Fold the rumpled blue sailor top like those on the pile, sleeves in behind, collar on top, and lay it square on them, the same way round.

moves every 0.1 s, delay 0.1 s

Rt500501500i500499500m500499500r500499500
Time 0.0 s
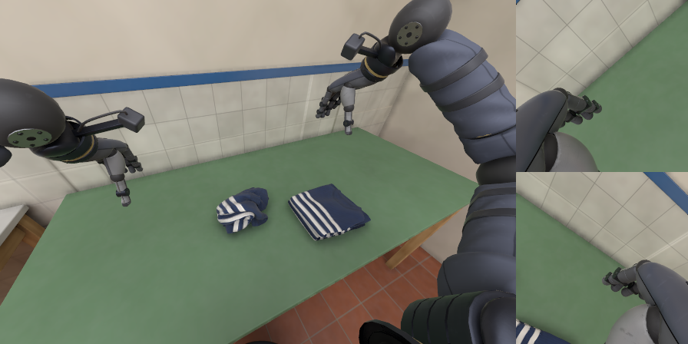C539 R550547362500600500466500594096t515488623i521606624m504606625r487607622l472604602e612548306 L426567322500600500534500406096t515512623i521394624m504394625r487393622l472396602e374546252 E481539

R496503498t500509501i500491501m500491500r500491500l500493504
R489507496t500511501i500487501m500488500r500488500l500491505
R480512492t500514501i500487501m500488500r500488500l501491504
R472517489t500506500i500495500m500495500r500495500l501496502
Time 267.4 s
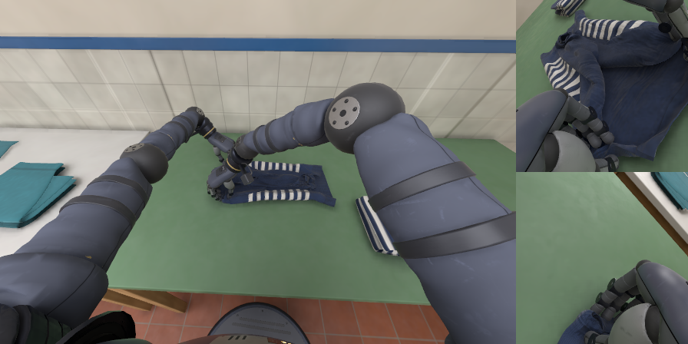C546 R468626341502600501402502480014t514529625i521557626m504558626r487560622l472562609e535531304 L466627384506600498406506533012t515468625i521443626m504438625r487437621l472436609e435569321 E507546

R502506499i500493499m500493499r500495500l500496500 L499504501i500506500m500504501r500504500l500504500
Rt501499500i500493499r500495500l500496500 L499505501t499494500i500507499m500499501r500504500l500505500
Ri500494499m500494500r500495500l500496500 L499505501t499493499i500507498m500498500r500504500l500505500
Rm500494500r500495500l500496500 Lt499492499r500505500l500505500
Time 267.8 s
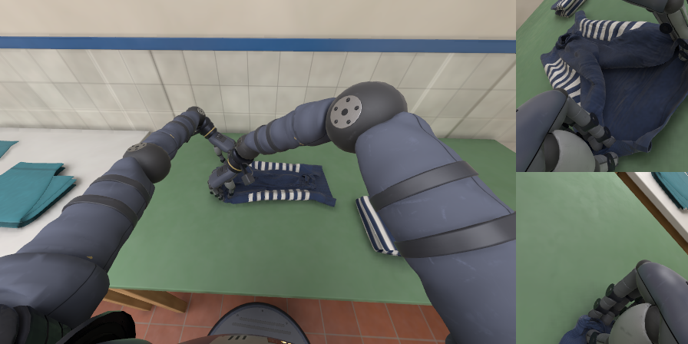C546 R469627340502600501402502480008t514529624i521551626m504553626r487554622l472557609e536531304 L466627384506600498406506533006t516465625i522448626m504441625r487442621l472442609e436569321 E507546

Rt502503500i500498499m500496499r500494500l500495500 Lt500494498m500501500r500507500l500507500
Rt502516496i499492497m500496497r500495500l500493500 Lt501482493i498511496m500505499r500508500
Rt504528491i498486494m501493495 Lt503470487i497517493m501508498
Rt505534486i498482492m501491495 Lt504465483i497520491m501509497
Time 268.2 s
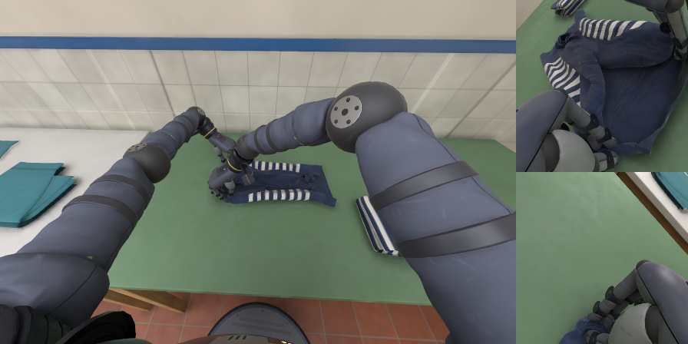C546 R469627340502600501402502480004t514530624i521548625m504550626r487548622l472551609e536531304 L466627384506600498406506533003t515463625i522449626m504442624r487450622l472449609e436569321 E507546

Rt505534486m501491495l501499500
Li496521490r500501500l500501500
Rm500490495
Rt505534485i498483491
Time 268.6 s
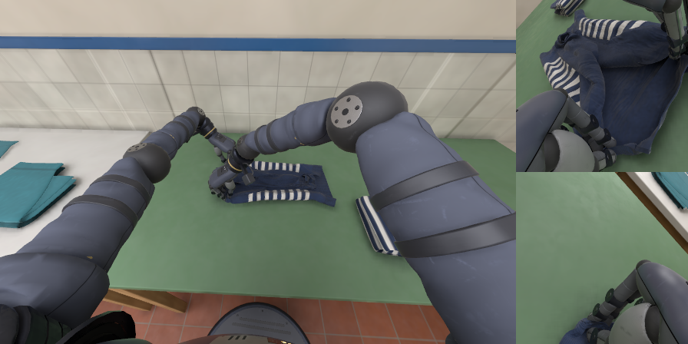C546 R469627340502600501402502480001t514532624i521547625m505550625r487547622l473549609e536531304 L466627384506600498406506533000t515461624i523448626m505445623r487452621l472450609e436569321 E507546

Ri498482491
R500505500500500500500
hold
L500502500
R501501500499500502500m500489495 L501499500
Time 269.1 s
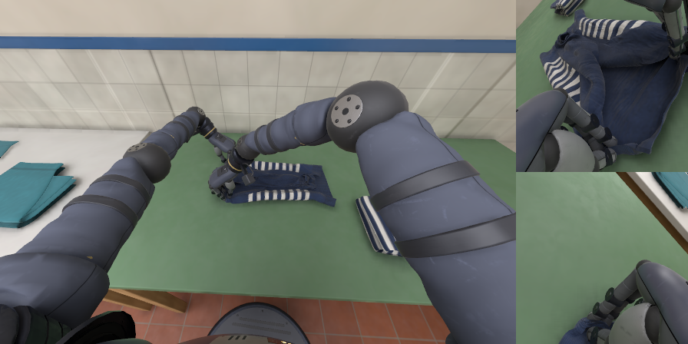C546 R469627340503600501402503481001t514533624i521548625m505550625r487547622l473549609e536531304 L466627384505600498406506533000t515461624i523448626m505445623r487453621l472450609e435569321 E507546

R503497499498501503500 L501494500499499500500
R505492500498502505500 L503488500500498499500i496522490
R506487500499502506500t505534485m503490495 L505483500500498499500t505470485
R506485499500502505500 L506482499500498499500
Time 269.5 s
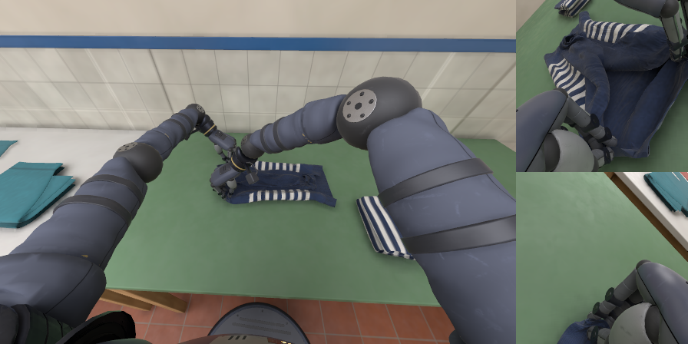C546 R471623340496600499402496483000t514534624i521548625m503548626r487547622l473549609e542529304 L467622384506600497405507531000t513458623i522447626m505445623r487452621l472450609e431567320 E507546

R507485499499503504500 L507483499500498499500
R508486500499503504500 L507484500500498500500
R508486500499503504500m500489494 L507484500500497500500
R508486500499504503500e519493499 L508484500500497499500
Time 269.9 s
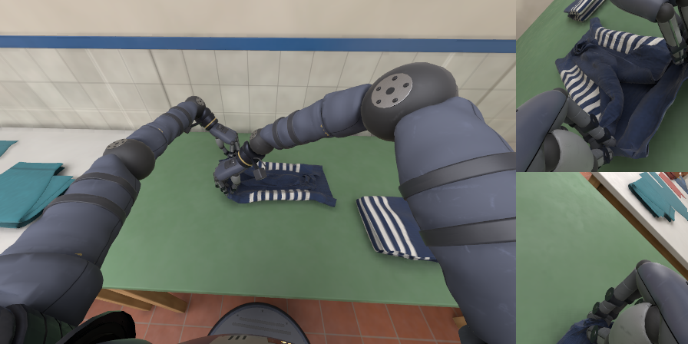C546 R474617340490599498401490487000t514534624i521548625m505549626r487547622l473549609e549525304 L471615383507600498404507528000t513458623i521447626m505445624r487452621l472450609e427565320 E507546

R509487500500504503500e518493499 L509484499500498499500
R509487500500503503500e517492498 L509484500500498499500
R509487499500503503500e516492497 L509485500500497499500
R509487499500503502500 L509485500500497499500
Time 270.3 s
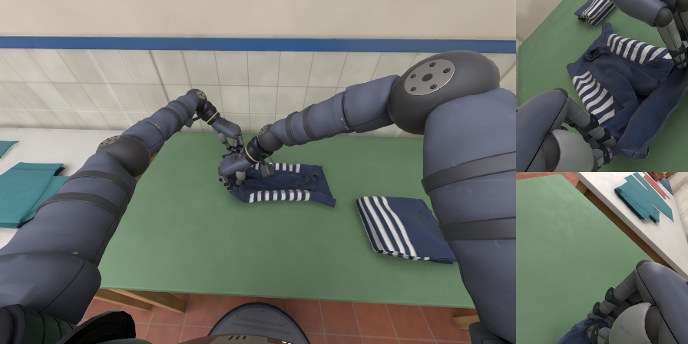C546 R477611340486599499401485492000t514534624i521549625m503548626r487547622l473549609e557522303 L475609384508600498403508524000t513457623i521447626m505445624r487452621l472450609e426563320 E507546

R509487500499504502500 L510485499499497500500
R510487500499504503500e510489495 L511485499499497500500e501491501
R511488499500503503500 L512487500500498499500e501490501
R511489500500503502500 L512487500501498499500e501492502
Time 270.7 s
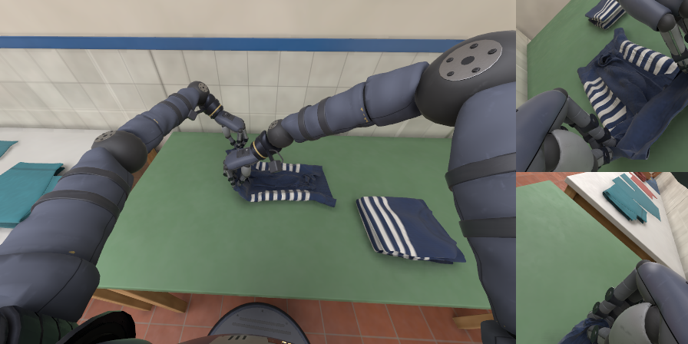C546 R482606340482598499402482498000t514534624i521549625m503548626r487547622l473549609e562517301 L479602384509600497402509520000t513457623i521447626m505445624r487452621l472450609e426559320 E507546

R511490499500503502500 L512487499500498499500e502496501
R512489500500503502500 L512487500500497499500
R512489500500503502500 L512488500500497500500
R511489499500504502500 L512487499500497500500
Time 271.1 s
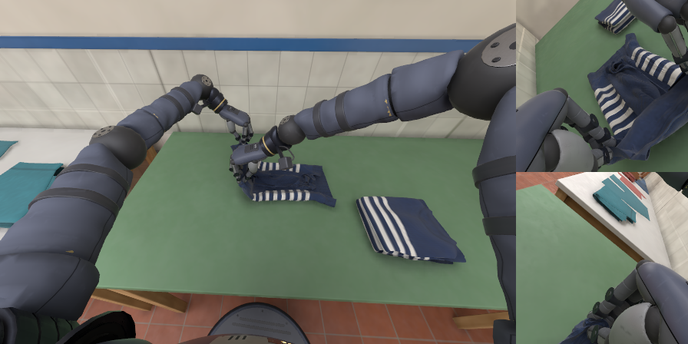C546 R486601340479598500402479502000t514534624i521549625m503548626r487547622l473549609e569515299 L485597384510600498402510516000t513457623i521447626m505445624r487452621l472450609e427557320 E507546

R510490499500503502500 L512488499
R508492499500502501500 L509491500500499499500
R506495500500502501500 L506494500500499499500
L503497500500499500500
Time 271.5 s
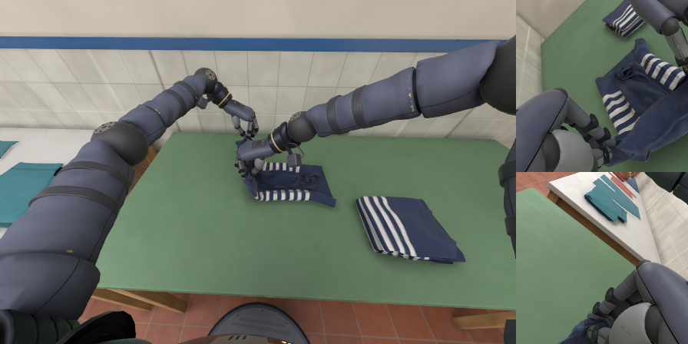C546 R490598339476597501403476506000t514534624i521549625m503548626r487547622l473549609e573513296 L489593383510599498402511514000t513457623i521447626m505445624r487452621l472450609e428555321 E507546

R500499500
hold
hold
hold
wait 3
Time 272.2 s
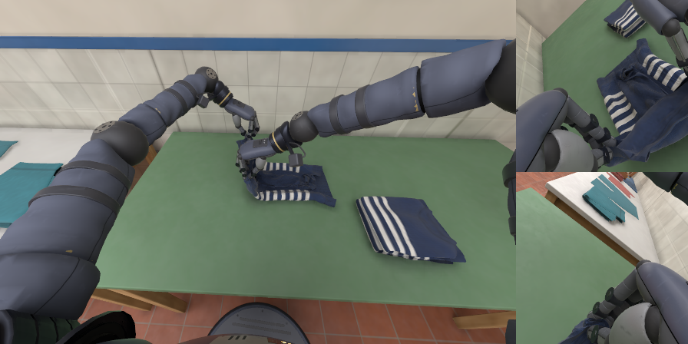C546 R490597339476597501403476507000t514534624i521549625m503548626r487547622l473549609e573512296 L489592383510599498401510514000t513457623i521447626m505445624r487452621l472450609e429555321 E507546

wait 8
R503498500 L503498499
R507495500500501501500 L507495499500499500500
R511493499500503501500 L511492499500498499500
R513491499500503501500 L514490499500497499500
R513490499500503502500 L515489499
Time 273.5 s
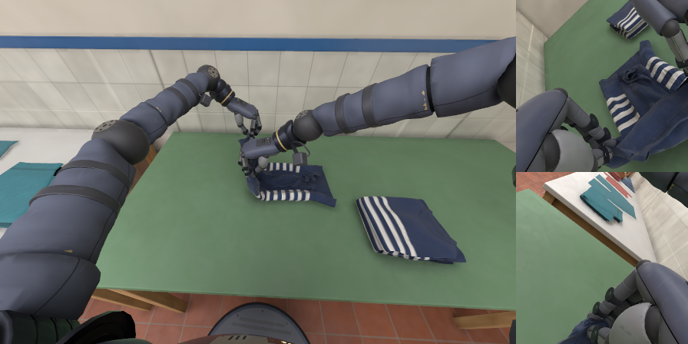C546 R493595339475597502404475509000t514534624i521549625m503548626r487547622l473549609e577511294 L492590383511599498401511512000t513457623i521447626m505445624r487452621l472450609e430554321 E507546

R513490499501503502500e509491491 L516489499501498500500
R514490500501503501500 L516490499501497499500
R514491500500503501500 L515490499500497499500
R514492499500503501500 L515492499500498499500
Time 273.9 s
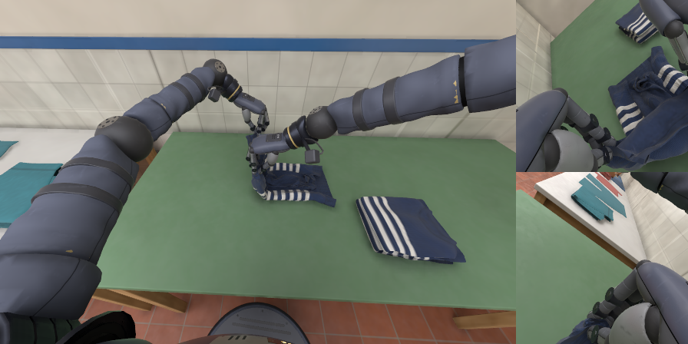C546 R499591340473596504405473513000t514534624i521549625m503548626r487547622l473549609e582507290 L499586383512599499401512508000t512457623i521447626m505445624r487452621l472450609e433552321 E507546

R515493499500503502500 L517493499500498499500
R516495499500503502500 L517494499500498500500
R516496500500503501500 L517495499500498500500e509493500
R515496500500502501500 L518496499500498499500
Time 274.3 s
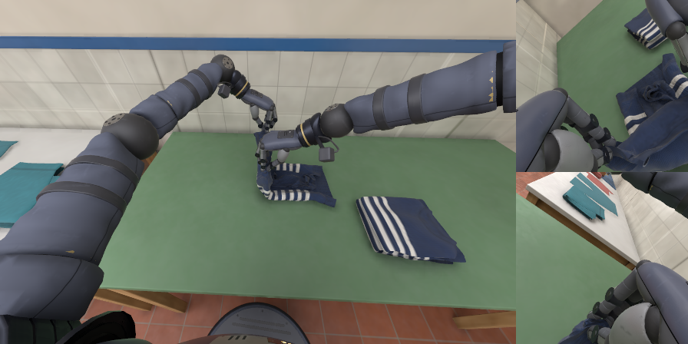C546 R506588339471595506406470518000t514534624i521549625m503548626r487547622l473549609e589507287 L506583383512599499401512505000t512457623i521447626m505445624r487452621l472450609e437550322 E507546

R515496499500502501500 L517496500500498499500
R516497499500503501500 L518497500500498499500
R516497499501503501500 L518497499501498500500
R516498499501502501500 L518498499501498500500
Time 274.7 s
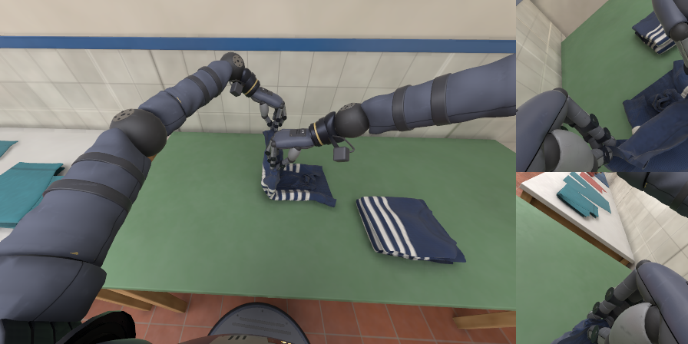C546 R513587339469595507408468522000t513534624i521549625m503548626r487547622l473549609e595506283 L514581383514599499401514502000t512457623i521447626m505445624r487452621l472450609e442549322 E507546

R516500499500502501500 L517499499500498499500
R516501500500503501500 L518500499500498499500
R515501500500503501500 L517501500500498500500
R513501499500502501500 L514501500500498500500
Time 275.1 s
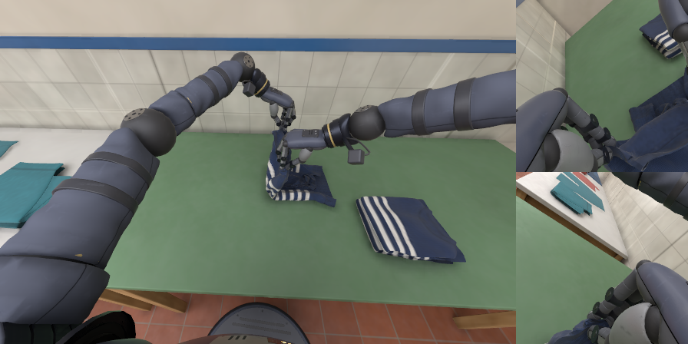C546 R520587339468594509409467525000t513534624i521549625m503549626r487547622l473549609e600508280 L522581382514599500401514499000t512457623i521447626m505445624r487452621l472450609e448549322 E507546

R509500499 L510500500
R504500500 L505500499
hold
R500500500 L499500500
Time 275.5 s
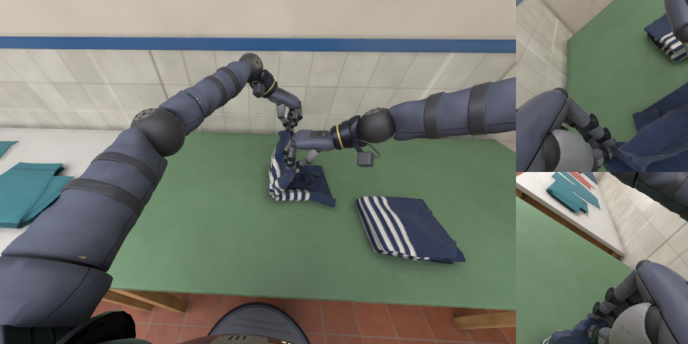C546 R523587339467594509410466526000t513534624i521549625m503549626r487547622l473549609e602508279 L526581382514599500401514497000t512457623i521447626m505445624r487452621l472450609e450549322 E507546

hold
hold
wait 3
L499500500
R499500500 B500500499
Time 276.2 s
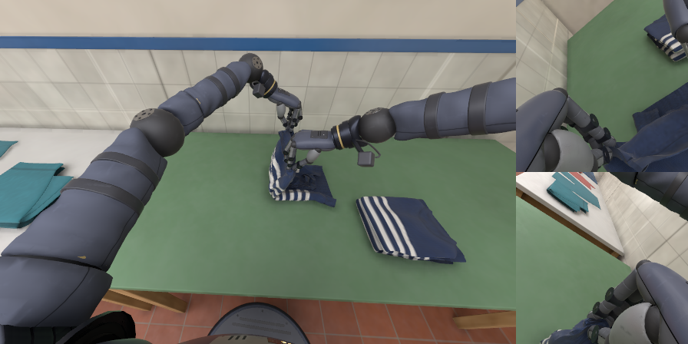C546 R523587339467594509410466526000t513534624i521549625m503549626r487547622l473549609e602508279 L526582382514599500401514497000t512457623i521447626m505445624r487452621l472450609e450549322 E507546

L498500500500499500500 B500500498
R498499500 L498500500 B500500496
R498499500 L497500501 B500500495
R497500500 L497499501 B500500493
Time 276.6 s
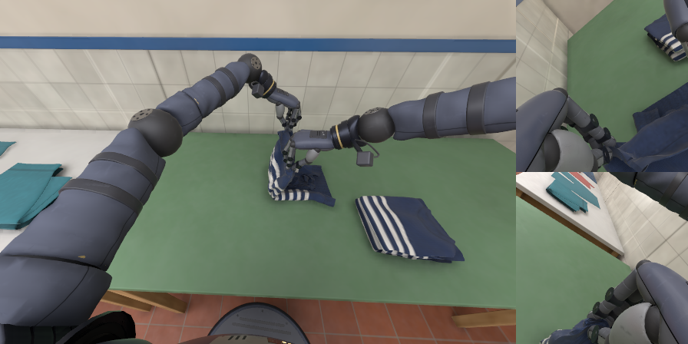C546 R522587339468594509410466526000t513534624i521549625m503549626r487547622l473549609e601508279 L525582383514599500401514497000t512457623i521447626m505445624r487452621l472450609e449549322 E507546

R496500501500499500500 L495499501500499500500 B500500492
R495500501 L493500500 B500500490
R493500501500498500500 L491500501500498500500 B500500489
R492500501 L489500502 B500500488
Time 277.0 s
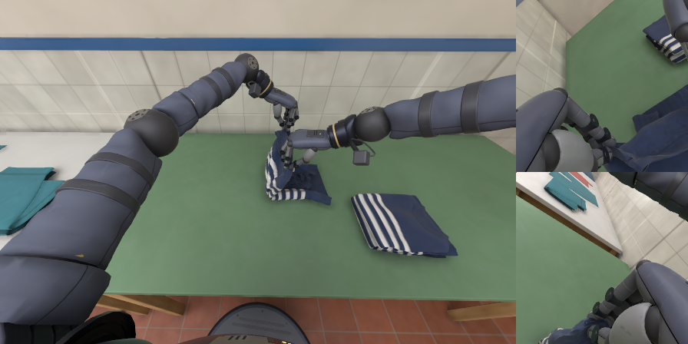C546 R520587340467594509409466524000t513534624i521549625m503549626r487547622l473549609e600508280 L522582383514599501401514495000t512457623i521447626m505445624r487452621l472450609e445550322 E507546

R491500501500498500500 L487500501500498500500e484498499 B500500488
R490500502500498500500 L485500502500497500500 B500500486
R488500502500497500500 L485499502500497500500 B500500485
R488500501500497500500 L485500501500498500500 B500500483
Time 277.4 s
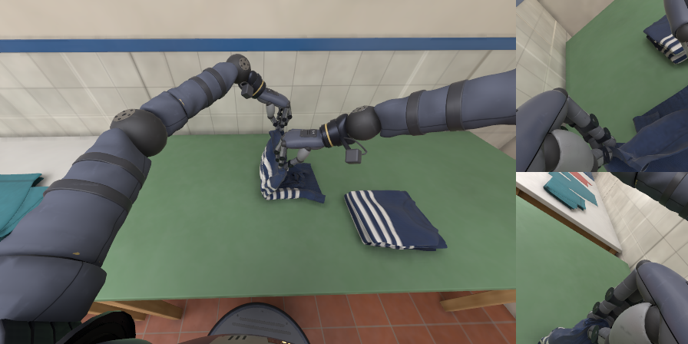C546 R515587341467594507408466521000t513534624i521549625m503549626r487547622l473549609e597509283 L516582384514599501401514491000t512457623i521447626m505445624r487452621l472450609e439550322 E507546

R488499501500497500500 L483499501500497500500 B500500483
R486499502500497500500 L481499501500497500500 B500500482
R484500502500497500500 L479500501500497500500 B500500481
R484500501500497500500 L478501501500496500500 B500500479
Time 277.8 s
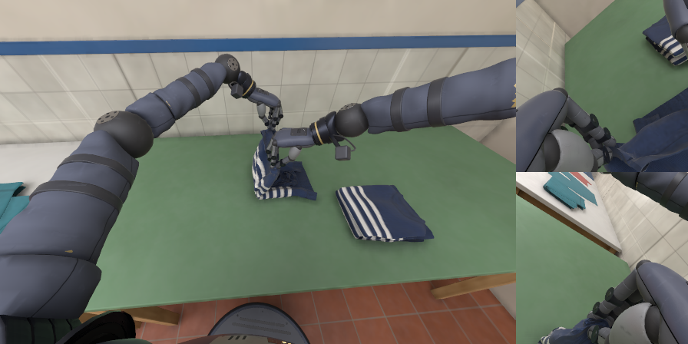C546 R509587341467594506407467517000t513534624i521549625m503549626r487547622l473549609e592509287 L508582384514599502402514487000t512457623i521447626m505445624r487452621l472450609e431551321 E507546

R484500501500496501500 L478500501500496500500 B500500479
R483500501500496501500 L477499501500496500500e479498495 B500500479
R482500501501496500500 L475499501500496500500e477498493 B500500478
R480499500501496500500 L474499500500496500500e477500492 B500500477
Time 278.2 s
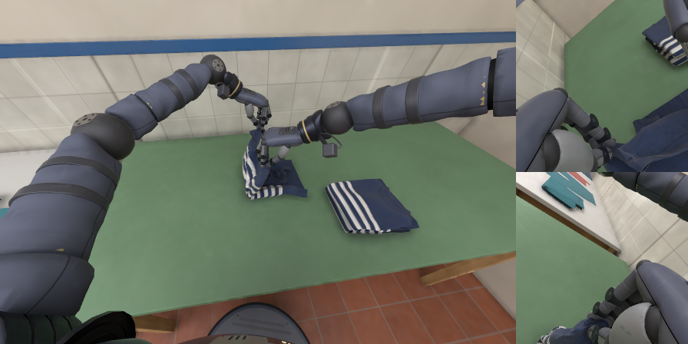C546 R503587342466594504407466512000t513534624i521549625m503549626r487547622l473549609e587510290 L499582385514599503403514481000t512457623i521447626m505445624r487452621l472450609e423550319 E507546

R480499500500496500500 L474500499500496500500e478500493 B500500476
R481500500499495500500 L474500498500495500500 B500500476
R480500500500495500500 L473499498500495500500 B500500476
R479500499500495500500 L471501498499495500500 B500500476
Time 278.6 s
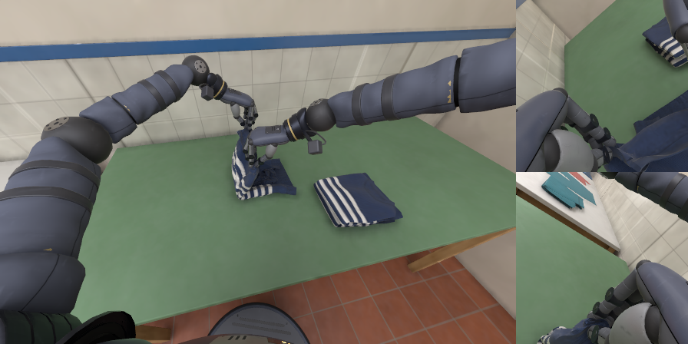C546 R493587342466594501406466504000t513534624i521549625m503549626r487547622l473549609e579511294 L486582384514599504405514474000t512457623i521447626m505445624r487452621l472450609e411551315 E507546

R479499498500495500500 L471500498499495500500 B500500476
R479500498500496500500 L472499497500496500500 B500500475
R479500498501496500500 L472499496500496500500 B500500475
R479499498500495501500 L472500495500495500500e477498485 B500500475
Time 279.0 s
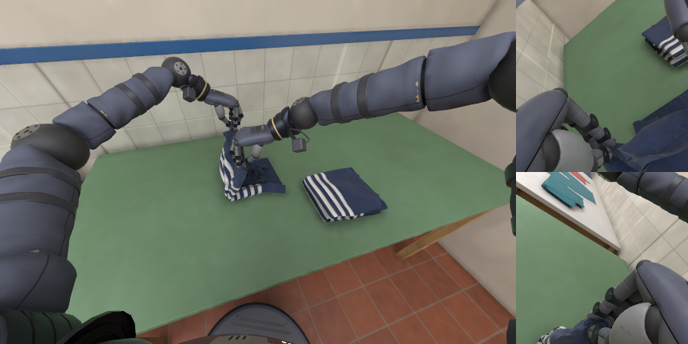C546 R484587341466594499406466497000t513534624i521549625m503549626r487547622l473549609e572512297 L473582383514599504407514467000t512457623i521447626m505445624r487452621l472450609e402552310 E507546

R479500497500495501500 L471500495500495500500 B500500476
R478500496500495500500 L471499494500495500500 B500500476
R478499496500495500500 L472499494500495500500 B500500476
R479500496500495500500 L472500494500495500500 B500500477
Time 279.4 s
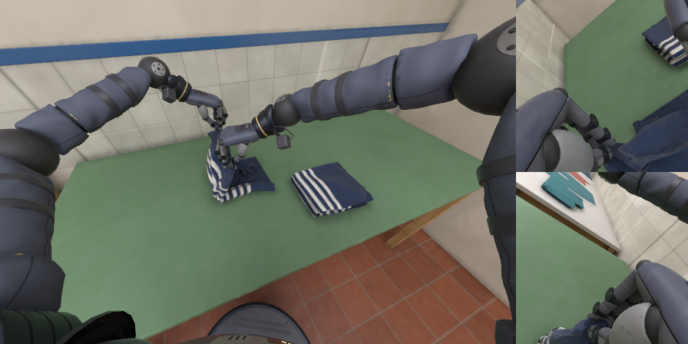C546 R474586339466594496407466490000t513534624i521549625m503549626r487547622l473549609e564514299 L460581380513599506410514460000t512457623i521447626m505445624r487452621l472450609e393551303 E507546

R480500496500495500500 L473499493500495500500 B500500477
R481500496500496500500 L474500493500495500500 B500500477
R481500495500496500500 L475500493500496500500 B500500478
R481500494500495500500 L475500492500496500500e484497483 B500500479
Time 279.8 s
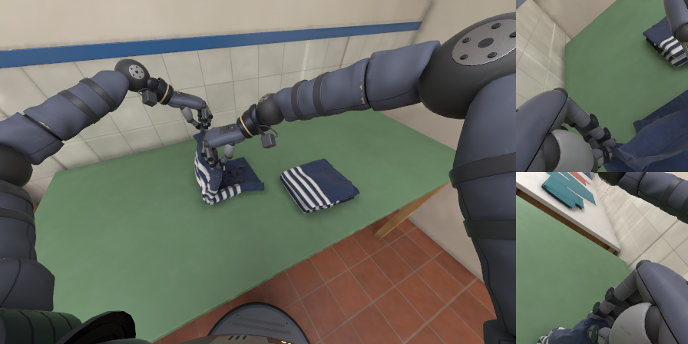C546 R465586337467594494407466484000t513534624i521549625m503549626r487547622l473549609e556516300 L449581377513599507413515454000t512457623i521447626m505445624r487452621l472450609e385551296 E507546

R481500495500495500500 L475500491499496500500 B500500480
R482500495501496500500 L476500491499495500500 B500500481
R483500494500496500500 L478500492500496501500 B500500482
R484499495500497500500 L479499492500496501500 B500500482
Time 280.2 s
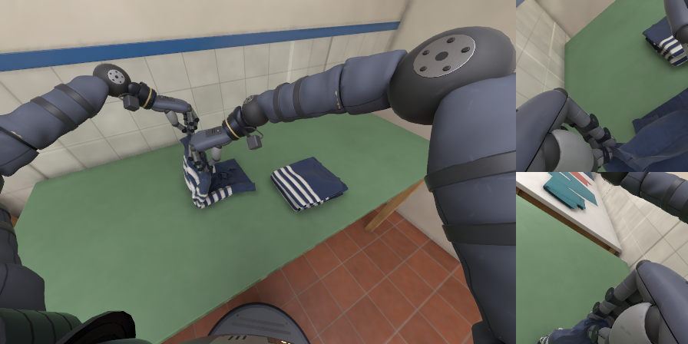C546 R457587335467594492409466477000t513534624i521549625m503549626r487547622l473549609e549518301 L438582373512599507416514448000t512457623i521447626m505445624r487452621l472450609e379552289 E507546

R485500495500497500500 L480500492500496500500 B500500483
R486500494500496501500 L481500492500497500500 B500500484
R487499494500496501500 L482499492500497500500 B500500486
R488499495500497500500 L483499492500497500500 B500500487
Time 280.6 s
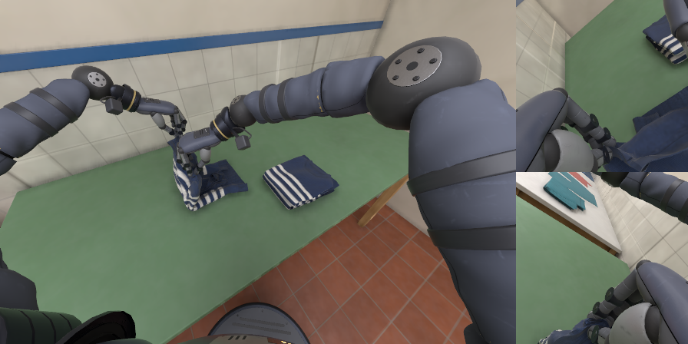C546 R452587332467594490410466473000t513534624i521549625m503549626r487547622l473549609e545520301 L431582370511599508418514444000t512457623i521447626m505445624r487452621l472450609e375552284 E507546

R488500495500498500500 L484499493500497500500 B500500488
R489500495500498500500 L486500493500497500500 B500500489
R491500496500498500500 L488500494500497500500 B500500491
R492500496500497500500 L489500495500498500500 B500500492
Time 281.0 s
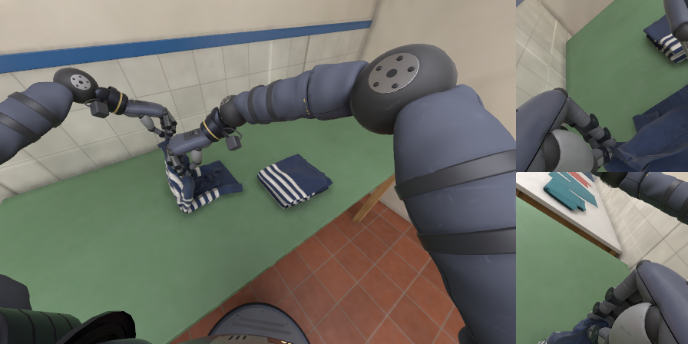C546 R446587330468594489411466469000t513534624i521549625m503549626r487547622l473549609e539522301 L423582367511599509422514440000t512457623i521447626m505445624r487452621l472450609e372553278 E507546

R492500496 L490499495500499500500 B500500493
R494500497500499500500 L491500495500498500500 B500500494
R495500497500499500500 L493500496 B500500496
R496499498500499500500 L495500497500499500500
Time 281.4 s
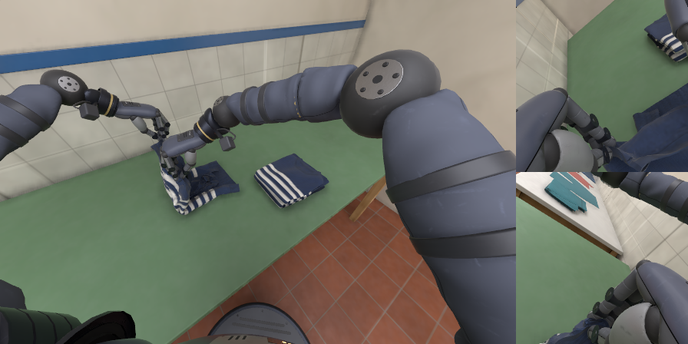C546 R443587329468594488412466467000t513534624i521549625m503549626r487547622l473549609e537523301 L419582365511599509423514438000t512457623i521447626m505445624r487452621l472450609e370553274 E507546

R496499498500499500500 L495499497 B500500499
R497500498 L496499498500499500500
R498500499500499500500 L498500498
R499500499 L499500499
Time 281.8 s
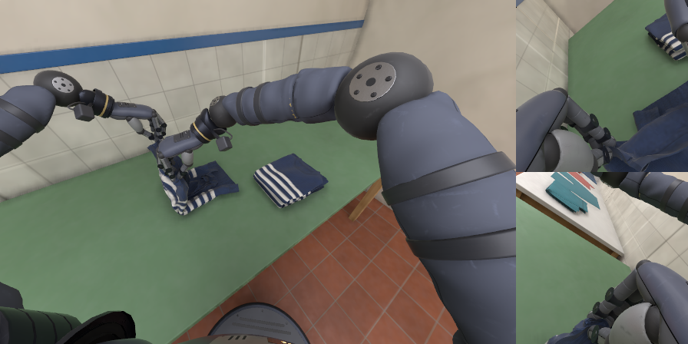C546 R442587328468594487413466465000t513534624i521549625m503549626r487547622l473549609e535523301 L418582364511599509424514437000t512457623i521447626m505445624r487452621l472450609e369553273 E507546

hold
hold
hold
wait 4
R502501501500502501500 L503500501499498501500
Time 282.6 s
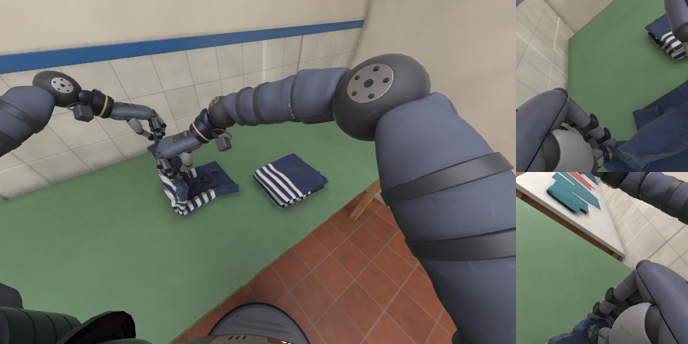C546 R442587328468594487413466465000t513534624i521549625m503549626r487547622l473549609e535523301 L418582364511599509424514437000t512457623i521447626m505445624r487452621l472450609e369553273 E507546

R504501503500503501500e510502503 L506501504498496502500
R507502505499505502500e515503505 L509502506497494504500
R510503507499507502500e519503505 L511503507496493505500
R510503506499507503500e520503505 L512504508495492505500
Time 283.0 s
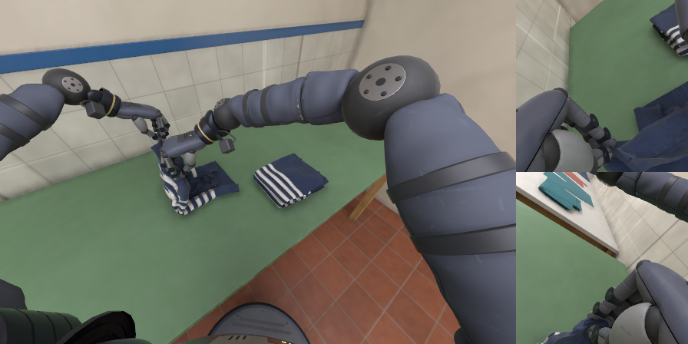C546 R444588330465593489411464472000t513534624i521549625m503549626r487547622l473549609e541524302 L421583366506600505429507430000t512457623i521447626m505445624r487452621l472450609e371552277 E507546

R509503506499507503500e519504505 L512504508495492505500
R509504507500507503500e519505505 L511504508495492505500
R509505506500507503500e519506504 L511506508495492505500
R509506506500507503500 L510507508495492505500
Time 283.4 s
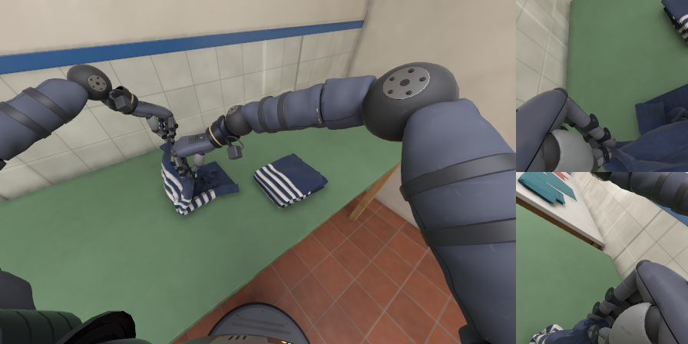C546 R448590333460591492411459482000t513535624i521549625m503549626r487547622l473549609e549526305 L425585369498600497438496422000t512457623i521447626m505445624r487452621l472450609e375551284 E507546

R509507506499507503500 L510507508495492504500
R508507506499507503500 L510507507495492504500
R508507506500507502500 L510508507495491504500
R509507505500508502500e513503501 L510509507494491504500
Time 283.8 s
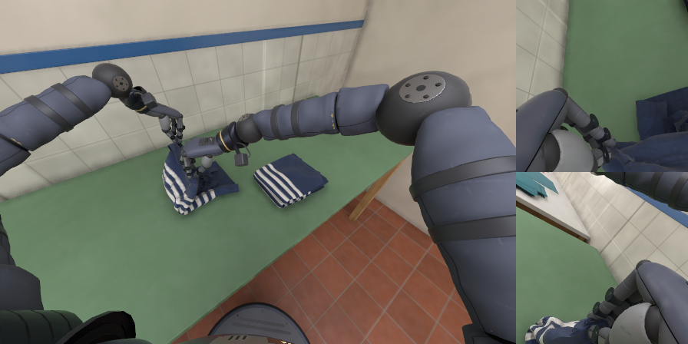C546 R451593336456590496411455492000t513535624i521549625m503549626r487547622l473549609e556529306 L429589372493599488449486415000t512457623i521447626m505445624r487452621l472450609e380550290 E507546

R509508505500508503500e514505501 L510509508494492504500
R509509505500507503500e514508502 L510510508494492503500
R508509505500507503500e514510502 L510511507494492503500
R508510505500507503500 L509512507494492503500
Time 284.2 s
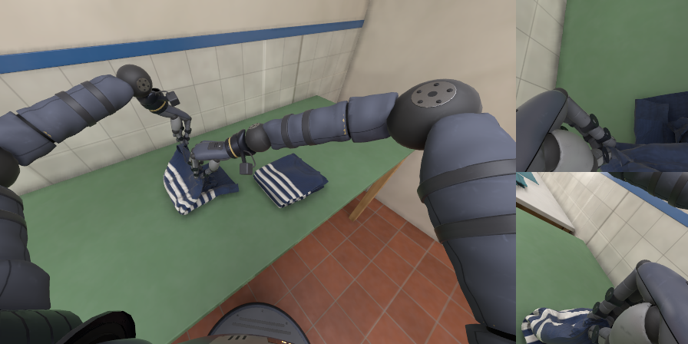C546 R455597339451587501413451502000t513535624i521549625m503549626r487547622l473549609e562532306 L433593375490597478460476411000t512457623i521447626m505445624r487452621l472450609e386549298 E507546

R508510504500507502500 L508512507494492503500
R508510505501507503500 L508512507494492503500
R507510505501507503500e513517502 L509512507494492502500
R506508504500505502500 L508510506495494502500
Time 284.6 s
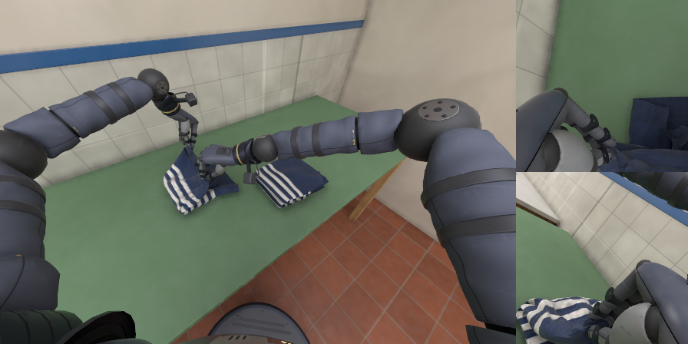C546 R458601341448585507415448511000t513535624i521549625m503549626r487547622l473549609e569540307 L437598378490594467472466410000t512457623i521447626m505445624r487452621l472450609e393549304 E507546

R505506503500504501500 L505506504497496502500
L501503501499497501500
hold
L500500500500500500500
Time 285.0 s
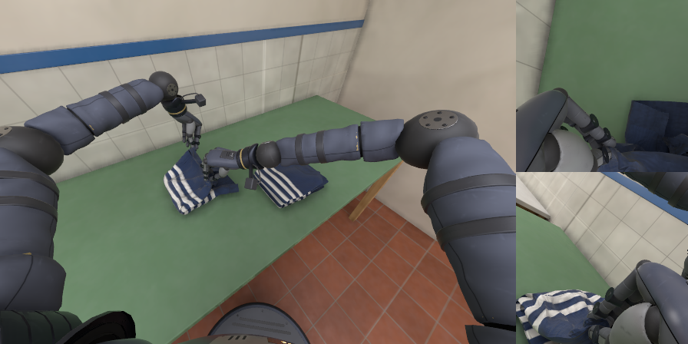C546 R459603342448585509416447514000t513535624i521549625m503549626r487547622l473549609e571542307 L438600379490593464477463410000t512457623i521447626m505445624r487452621l472450609e396550306 E507546

hold
hold
R501500500
hold
hold
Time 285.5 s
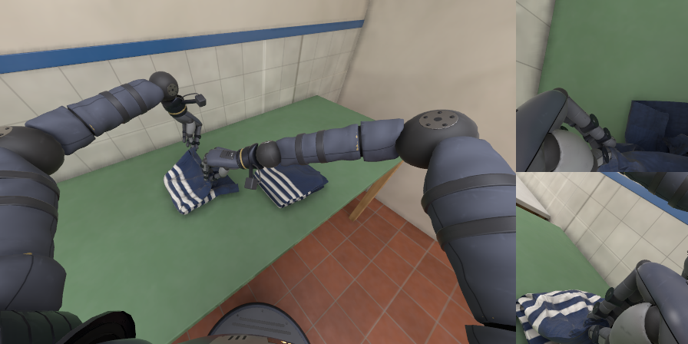C546 R459603342448585509416447514000t513535624i521549625m503549626r487547622l473549609e571542308 L438600379490593464477463410000t512457623i521447626m505445624r487452621l472450609e396550306 E507546

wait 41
R501502500 L501502500
R502504501 L502505501
R503507503 L504508502
R504509503 L505510503
